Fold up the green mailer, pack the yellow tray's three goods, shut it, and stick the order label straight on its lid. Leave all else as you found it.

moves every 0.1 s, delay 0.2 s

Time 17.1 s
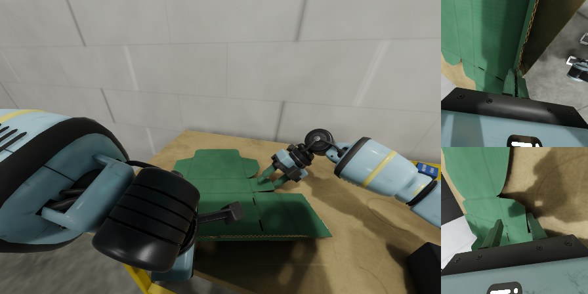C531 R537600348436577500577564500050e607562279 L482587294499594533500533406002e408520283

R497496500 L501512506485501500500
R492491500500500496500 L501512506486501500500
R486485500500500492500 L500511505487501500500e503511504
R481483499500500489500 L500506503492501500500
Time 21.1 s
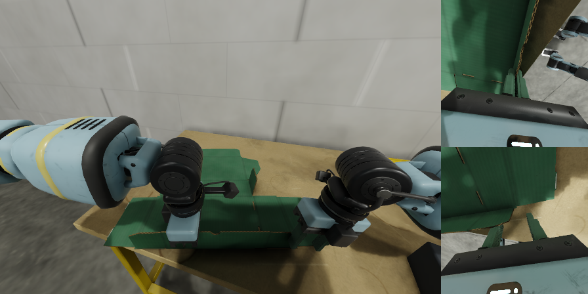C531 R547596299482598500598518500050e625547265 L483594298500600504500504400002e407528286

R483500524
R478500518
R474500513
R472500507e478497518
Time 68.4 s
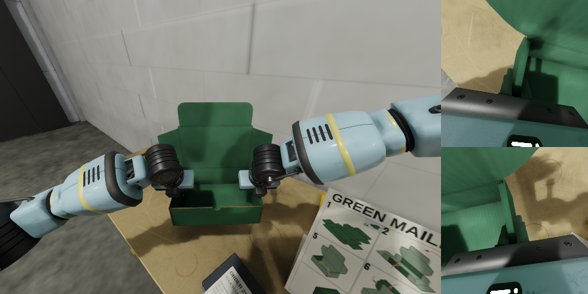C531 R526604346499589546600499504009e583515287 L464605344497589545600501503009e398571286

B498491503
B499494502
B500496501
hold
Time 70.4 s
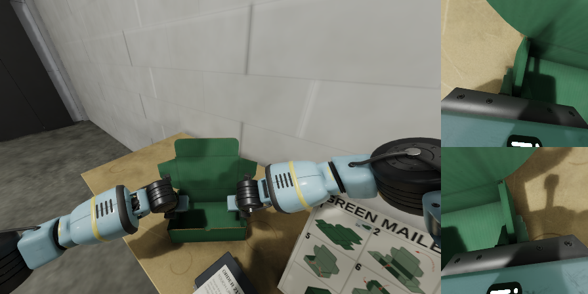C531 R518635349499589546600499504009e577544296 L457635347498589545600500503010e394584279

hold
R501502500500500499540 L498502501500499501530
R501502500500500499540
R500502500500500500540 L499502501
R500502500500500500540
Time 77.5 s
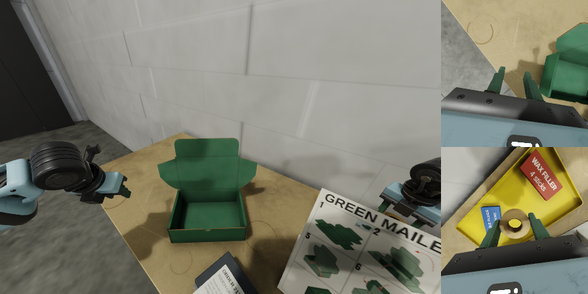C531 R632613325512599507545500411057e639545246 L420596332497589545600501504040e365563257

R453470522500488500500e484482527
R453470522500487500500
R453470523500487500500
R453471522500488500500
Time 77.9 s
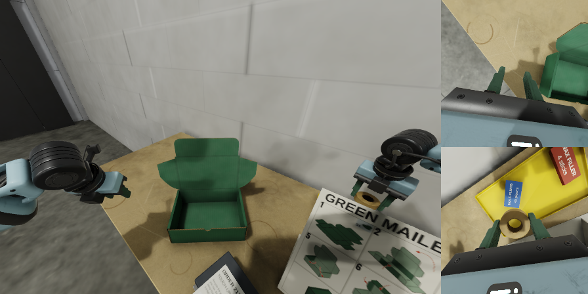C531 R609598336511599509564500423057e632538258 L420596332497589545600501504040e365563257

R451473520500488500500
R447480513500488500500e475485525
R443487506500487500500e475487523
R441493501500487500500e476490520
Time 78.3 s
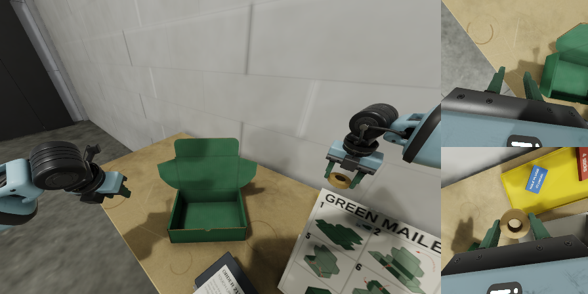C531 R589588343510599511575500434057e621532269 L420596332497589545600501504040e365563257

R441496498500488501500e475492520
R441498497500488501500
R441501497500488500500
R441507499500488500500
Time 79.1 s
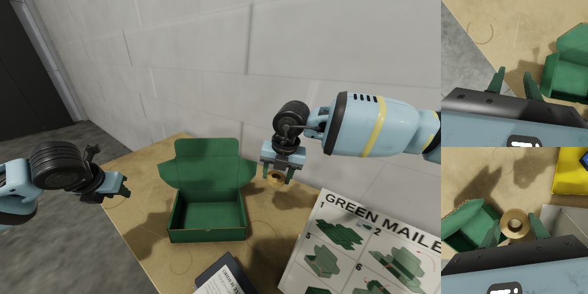C531 R537591343505599513594499467057e595529288 L420596332497589545600501504040e365563257

R444521504500488501500
R444520504501488500500
R443521504500488500500
R443521504500488501500
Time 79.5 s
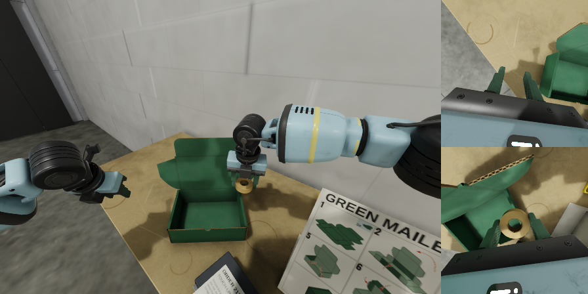C531 R513600345503599514599499484057e575534295 L420596331497589545600501504040e365563257

R446523504501488501500
R460534503501491500500
R475547502500494500500
R489556502
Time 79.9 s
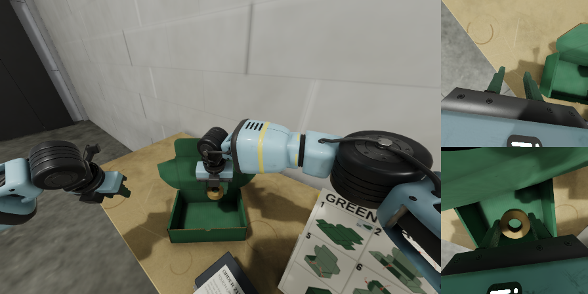C531 R489614346500599514600500502057e554544297 L420596332497589545600501504040e365563257

R497555502
R500539501
R500520500
R501510500
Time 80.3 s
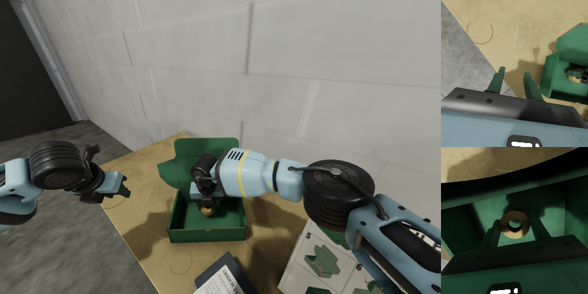C531 R487634346500599513600500504057e548557297 L420596331497589545600501504040e365563257

R501509500
hold
R500502500
hold
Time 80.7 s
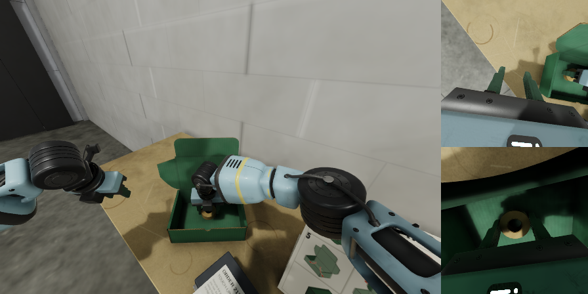C531 R487637347500599514600500503057e548559296 L420596332497589545600501504040e365563257

hold
R500500500500500500512
hold
hold
hold
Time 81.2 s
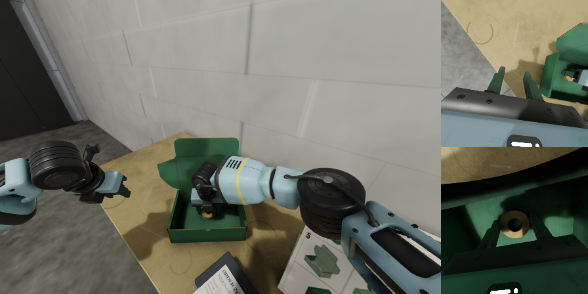C531 R487637347500599514600500503069e548559296 L420596332497589545600501504040e365563257

R500496500e500493500
R500475500
R501452500
R507442499500502500500
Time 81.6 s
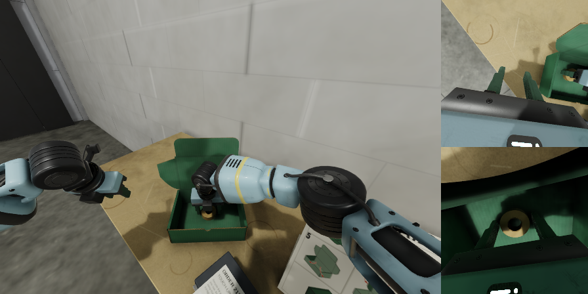C531 R487630347500599514600500503069e548556297 L420596332497589545600501504040e365563257

R515444498500504500500
R530454498499507500500
R544465497498511501500
R552473497498513501500
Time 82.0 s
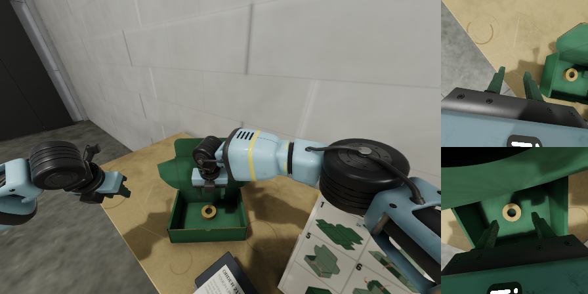C531 R497607346500599513600500495069e558541297 L420596332497589545600501504040e365563257

R555477497498514501500
R556479496498515501500
R556479496499515501500e546485486
R556480496498514500500e541485484
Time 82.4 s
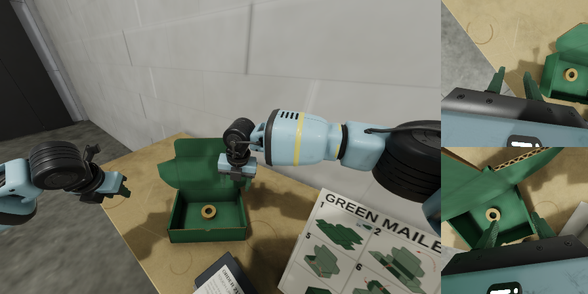C531 R521597344501599511596502474069e580534294 L420596332497589545600501504040e365563257

R555480497498514500500
R555482497498514501500
R556482498499515501500
R558488499498515501500
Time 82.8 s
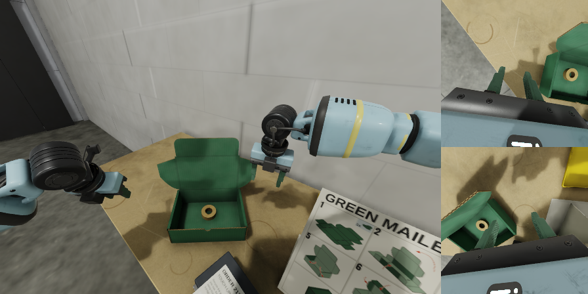C531 R545589343502600509588503453069e598530286 L420596332497589545600501504040e365563257

R559493501498514501500e530499480
R559499503498514500500
R559502503499514500500
R558507502499515501500
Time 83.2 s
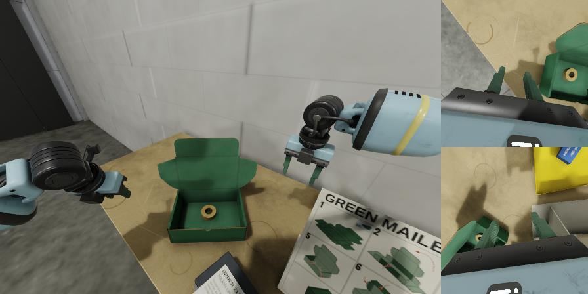C531 R571587344502600506576502435069e612530278 L420596332497589545600501504040e365563257

R557511501499515501500
R554520499498515501500e518510484
R549530496498515501500
R544537493499515500500
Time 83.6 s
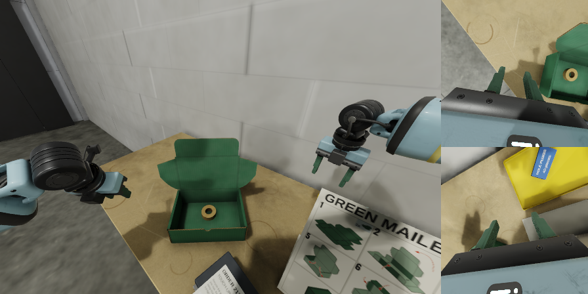C531 R596593343501600503559502419069e622535270 L420596332497589545600501504040e365563257

R542541492499514500500
R541542492499514501500
R540542491499514501500
R540542491499514501500
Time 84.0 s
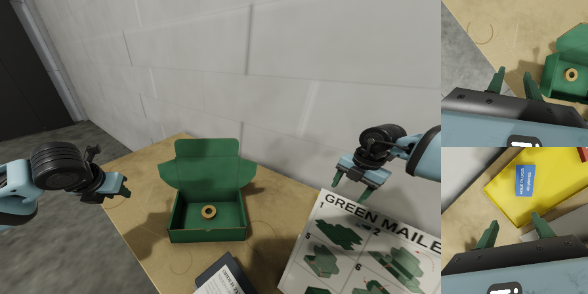C531 R614611340501600501540501408069e628543265 L420597332497589545600501504040e365563257

R538539492499514501500
R523524495
R507507499500502500500
hold
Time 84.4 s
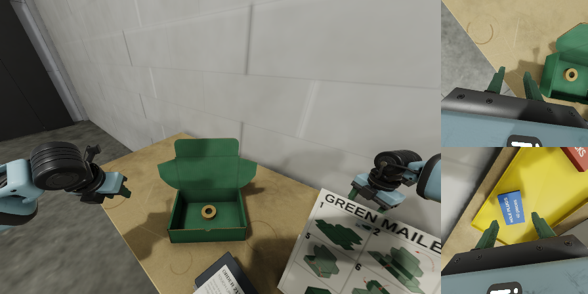C531 R627625337499600500526500403069e630550262 L420596332497589545600501504040e365563257

R499500500500500499500
hold
R500500500
Re499495502
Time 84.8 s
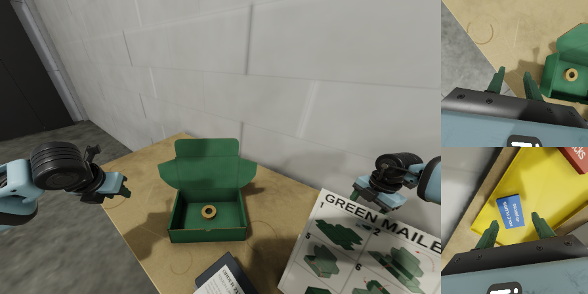C531 R627625337500600500526500403069e630550262 L420597332497589545600501504040e365563257

hold
Re498492503
Re497488503
Re496488505
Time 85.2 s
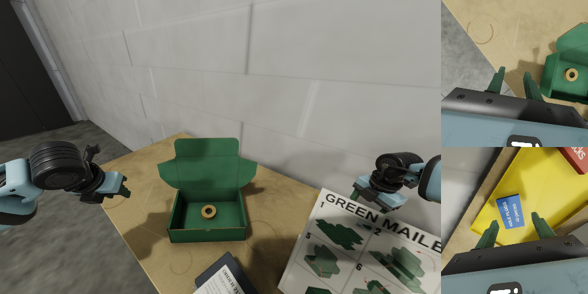C531 R627624337500600500526500403069e630547263 L420596332497589545600501504040e365563257

hold
hold
hold
hold
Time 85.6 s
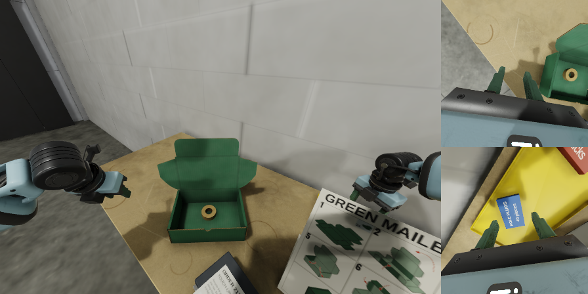C531 R627624337500600500526500403069e629544264 L420596332497589545600501504040e365563257

R498509502500500500503
R496517504e497512505
R497521503e497515506
R499521502
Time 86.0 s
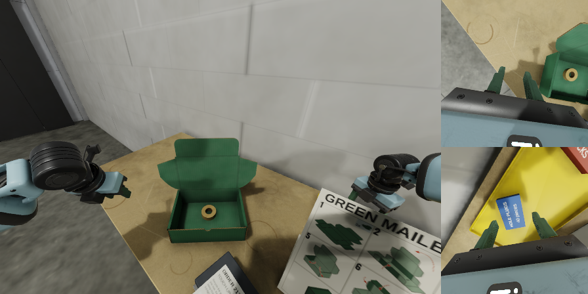C531 R626628338500600500526500403072e628546265 L420596332497589545600501504040e365563257

R499521501
R499520500
R500511500
R500504501
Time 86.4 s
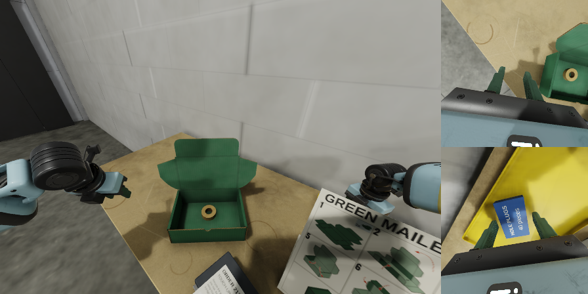C531 R625638338500600500526500403072e626551267 L420597332497589545600501504040e365563257

hold
hold
R500500500500500501497
hold
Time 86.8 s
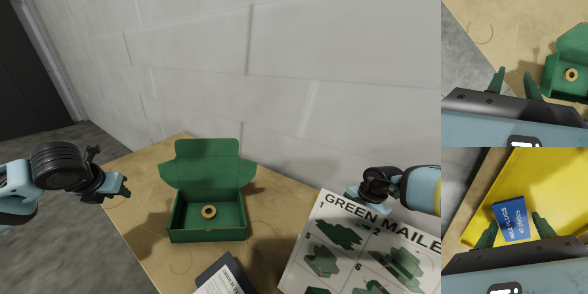C531 R625638338500600500526500403073e626552268 L420596332497589545600501504040e365563257

R501501500500500500497
hold
R500501500500500500497
hold
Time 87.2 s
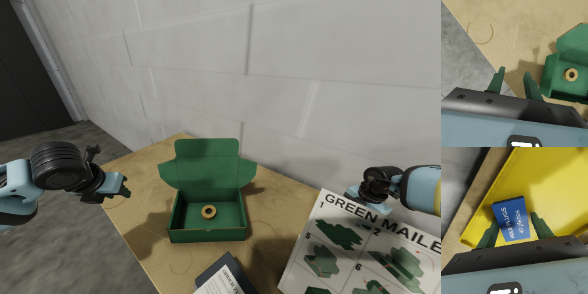C531 R625638338500600500526500403066e626552268 L420596332497589545600501504040e365563257

R500501500500500500497
hold
R500501500500500500497
hold
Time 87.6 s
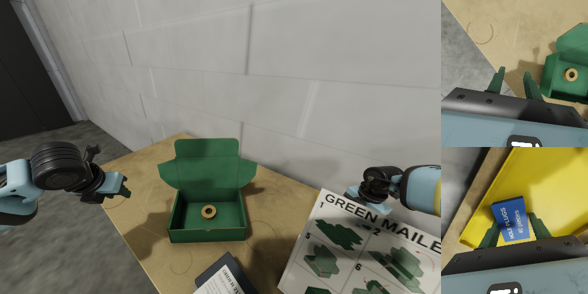C531 R625638338500600500526500403058e626552268 L420596332497589545600501504040e365563257

R500500500500500500497
hold
R500501500500500500497
hold
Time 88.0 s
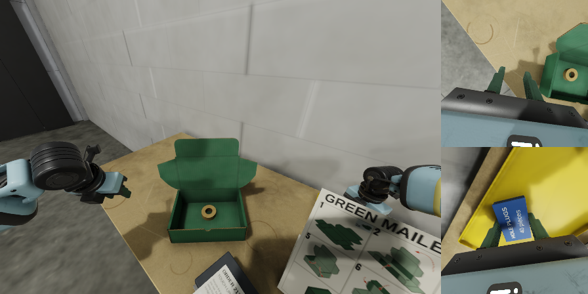C531 R625638338500600500526500403054e626552268 L420596332497589545600501504040e365563257

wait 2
R499474500
R497448501500498500500
R485440503501494500500
R472447504500489500500e499475499
R462451507500485500500e493477505
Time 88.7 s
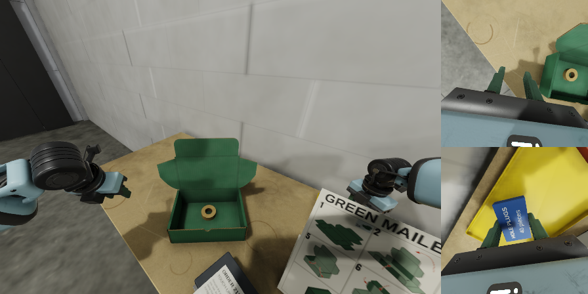C531 R624624339500600500528500404054e628545264 L420596332497589545600501504040e365563257

R457455508500484500500e489478509
R456457508500483500500
R455458508500483500500
R452463506499483500500
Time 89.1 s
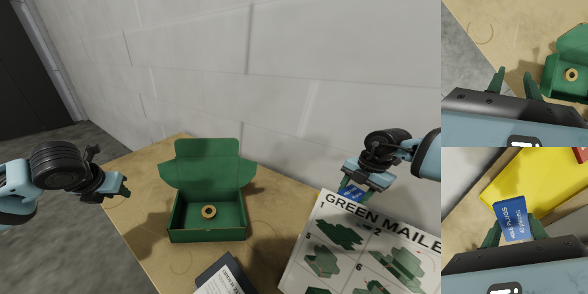C531 R607603341500600501548500412054e624535267 L420596332497589545600501504040e365563257

R449469505499482500500
R444480502500482500500
R440491498500483500500e477489516
R439497496500483500500e474489517
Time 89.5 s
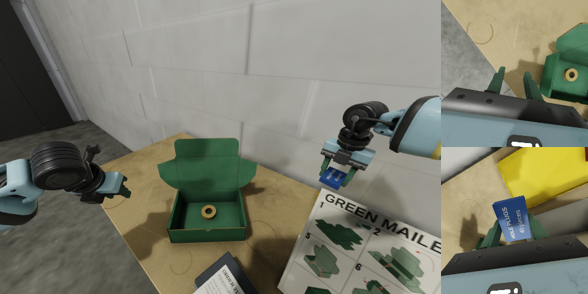C531 R586588344500600500570500429054e615529274 L420596332497589545600501504040e365563257

R438499496500483500500
R439503496500483500500
R440511495500483501500
R442519495500483501500
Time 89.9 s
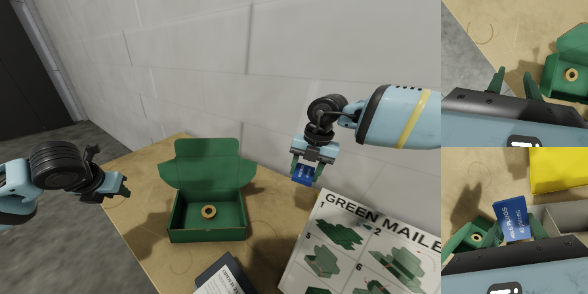C531 R555586342501600500588499452054e603526282 L420596332497589545600501504040e365563257

R444525495500483500500e466509519
R446528495500483500500e462510519
R446529495500483501500e461512517
R445529494500483501500
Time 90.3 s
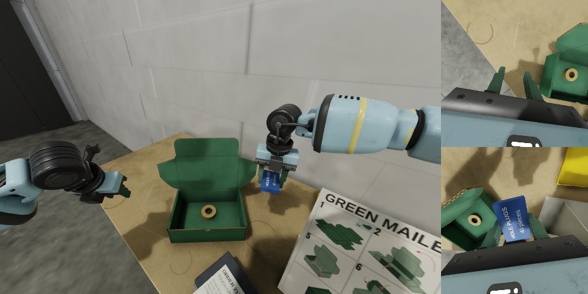C531 R530597340501600500597499476054e588530291 L420596332497589545600501504040e365563257

R447530495500483500500
R460540496500487500500
R474550497500492500500
R488558499501496501500
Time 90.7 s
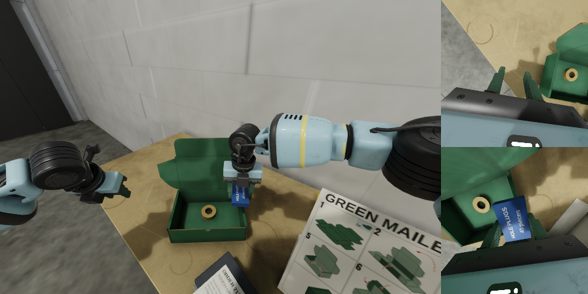C531 R508611338501600499600499500054e571538297 L420596332497589545600501504040e365563257

R496557500501499501500
R500540500e494520501
R501520500
R501510501
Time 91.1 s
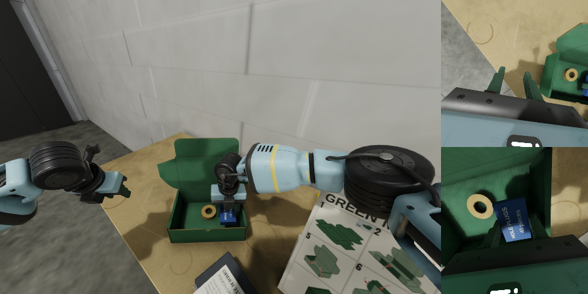C531 R505633337500600500600500504054e565551298 L420596332497589545600501504040e365563257

R500509500
R500505500
hold
hold
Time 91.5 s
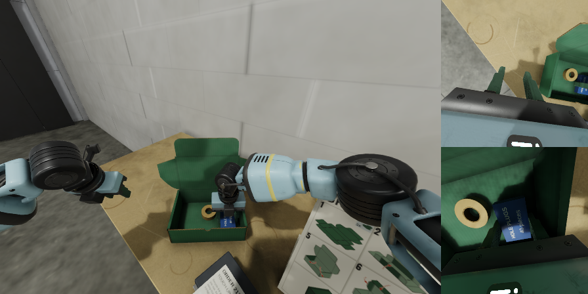C531 R505637337500600500600500503054e565553298 L420596332497589545600501504040e365563257

R500500500
R500500500500500500512
hold
hold
hold
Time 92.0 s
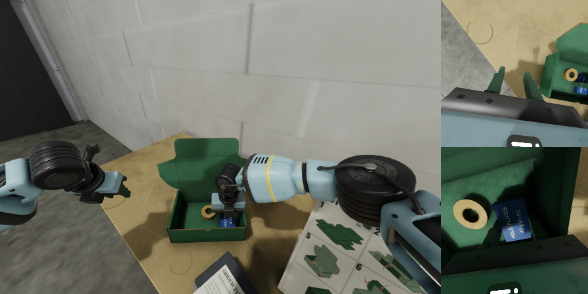C531 R505637337500600500600500503065e565553298 L420596332497589545600501504040e365563257

R500496500
R500474500
R501450500
R507440501500501500500
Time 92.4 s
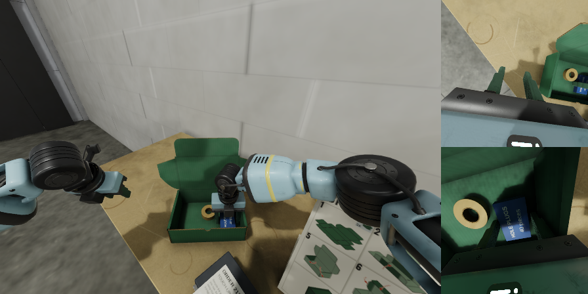C531 R505633337500600500600500503066e566550298 L420596331497589545600501504040e365563257

R515442501
R529451503499503500500e527470492
R543460504500505500500
R551467505500506500500
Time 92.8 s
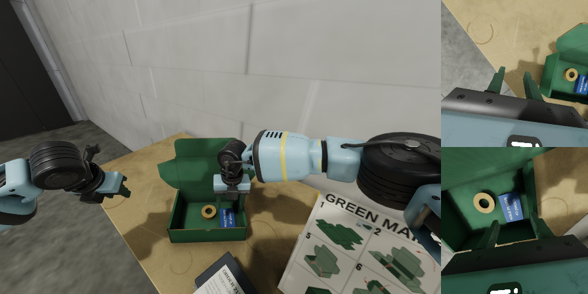C531 R510610338500600500600500502066e575536296 L420596332497589545600501504040e365563257

R553470505499506500500
R554472506499506499500
R555473506500506499500e534487482
R556476505500506500500e533489481
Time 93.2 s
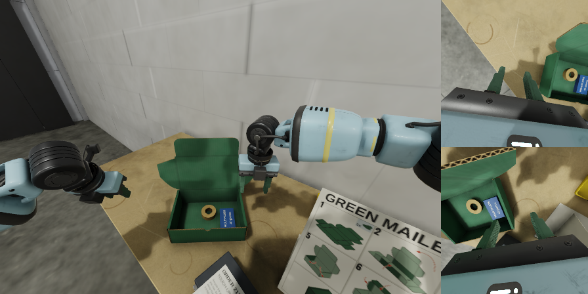C531 R535594340500600500600500492066e592530289 L420596332497589545600501504040e365563257

R558481505500506500500e532495481
R560490505500506500500e531500481 L500500500
R561497504500506500500e530504481
R561500504500506499500e527507482
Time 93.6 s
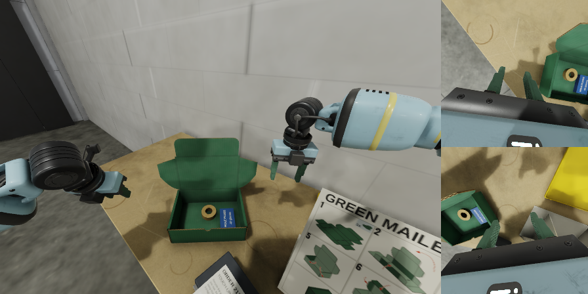C531 R557586342500600500599500484066e607527281 L420596332497589545600501504040e365563257

R561504502500506499500e525507481
R560509497500506500500e525509481
R559513491500507500500e526510478
R556519484500507500500e527511474
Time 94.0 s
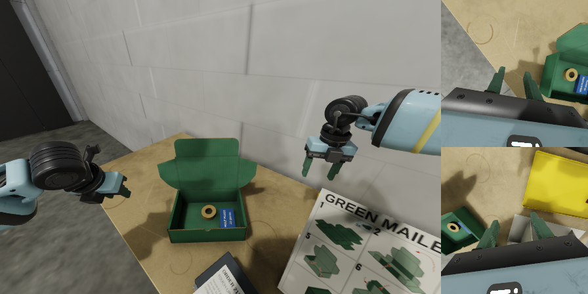C531 R584587343500600500597500475066e619531272 L420596332497589545600501504040e365563257

R552523479500506499500
R550524476500506500500
R550526475500506500500
R549526475500506500500
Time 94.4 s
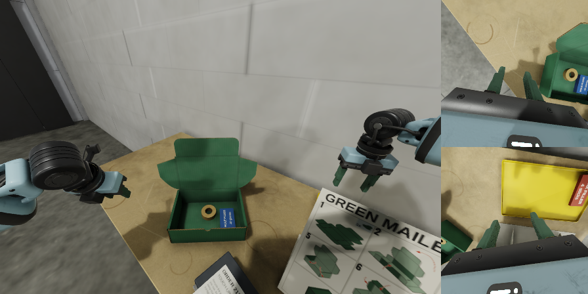C531 R611597334500600500593500464066e630536260 L420596332497589545600501504040e365563257

R549526475500506500500
R550526475500506500500
R550526475500506499500e513512475
R550526475500506499500e510509477
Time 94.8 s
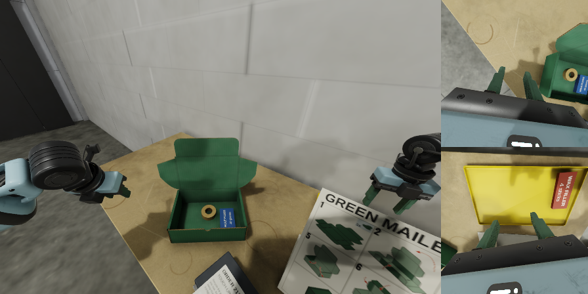C531 R633609323499600500590501456066e638544247 L420596332497589545600501504040e365563257

R549526475500506500500
R549526475500506500500
R546524477500506500500
R529514486
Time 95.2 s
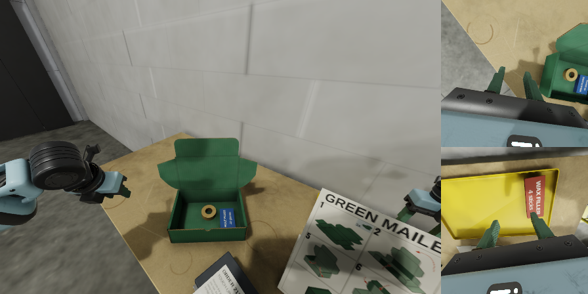C531 R652619313500600500586500449066e642548238 L420596332497589545600501504040e365563257

R510504496
hold
hold
hold
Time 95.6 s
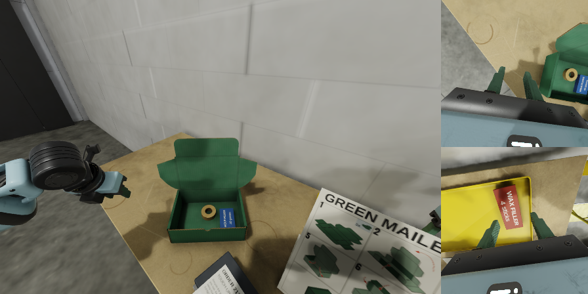C531 R662624308500600500584500446066e642550236 L420596332497589545600501504040e365563257

R500500500
R498505501500501500500
R496513503
R495519505
